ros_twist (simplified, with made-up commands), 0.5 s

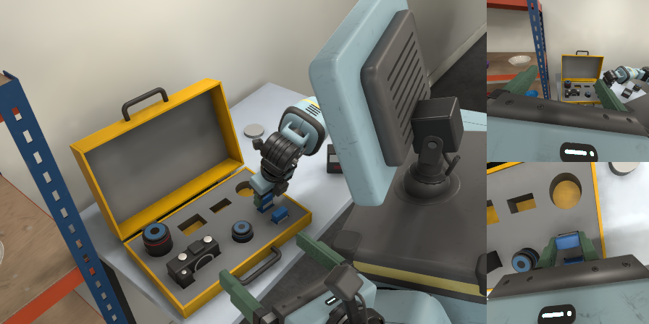R 447 -155 74, 31 -11 -94, -34 -94 0, 41. L 178 299 488, 91 -40 -9, -41 -90 -17, 110. Base. Camera -10 612 961, 42 -63 -65, -87 -49 -8

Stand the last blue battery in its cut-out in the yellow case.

right_twist: {linear: {x: 0.001, y: -0.001, z: -0.035}, angular: {x: 0.00, y: 0.00, z: 0.00}}
right_gripper: {position: 0.031}
left_twist: {linear: {x: 0.000, y: 0.000, z: 0.000}, angular: {x: 0.00, y: 0.00, z: 0.00}}
left_gripper: {position: 0.110}
cmd_vel: {linear: {x: 0.000, y: 0.000}, angular: {z: 0.000}}
